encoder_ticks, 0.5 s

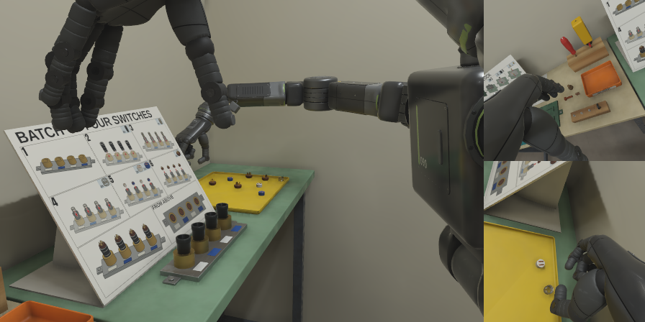R joints 102 54 -98 56 124 -65 -55, 613 -397 81, 0 0 -100, 65 76 0, 14, tips 18 26 107, 18 67 107, 6 44 74, -10 40 66, -22 39 59. L joints 108 71 -56 107 85 -102 33, 440 369 312, 0 0 -100, -100 0 0, 96, tips 15 12 123, 21 -106 124, 4 -106 125, -13 -107 122, -28 -104 102. Torso joints 214. Base. Camera 325 672 343, 13 -97 -22, -99 -13 -2
3203,2663,939,2687,3458,1311,1425,14,18,26,107,18,67,107,6,44,74,-10,40,66,-22,39,59,3279,2858,1413,3263,3015,893,2421,96,15,12,123,21,-106,124,4,-106,125,-13,-107,122,-28,-104,102,214,0,0,2048

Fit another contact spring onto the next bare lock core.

3104,2582,991,2502,3506,1251,1221,14,18,26,107,18,67,107,6,44,74,-10,40,66,-21,39,59,3278,2859,1414,3265,3016,892,2421,96,15,12,123,21,-106,124,4,-106,125,-13,-107,122,-28,-104,102,214,0,0,2048
